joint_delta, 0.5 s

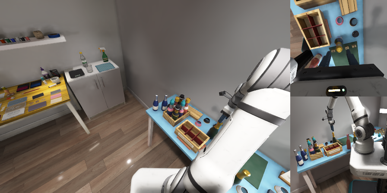R joints 43 22 108 0 49 -73, 419 -338 227, 0 0 -100, 50 -87 0, 50. Torso joints 496. Base. Head 1 42. Camera 7 152 775, 75 1 -66, 2 -100 0

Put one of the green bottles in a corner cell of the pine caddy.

R499535515500451502500 B500500500
